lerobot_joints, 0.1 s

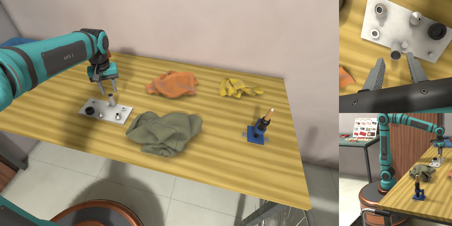R joints 3 -2 110 0 72 -26, 621 -32 105, 0 0 -100, -39 92 0, 41. Base. Camera 39 -353 653, 66 6 -75, 10 -100 1
{"j1.pos": 3.3, "j2.pos": -2.1, "j3.pos": 109.9, "j4.pos": 0.0, "j5.pos": 72.1, "j6.pos": -26.1, "grip.pos": 38, "forward.pos": 0.0, "left.pos": 0.0, "turn_left.pos": 0.0}

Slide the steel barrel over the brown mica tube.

{"j1.pos": 3.3, "j2.pos": -1.7, "j3.pos": 111.2, "j4.pos": 0.0, "j5.pos": 70.5, "j6.pos": -26.1, "grip.pos": 38, "forward.pos": 0.0, "left.pos": -0.1, "turn_left.pos": 0.0}
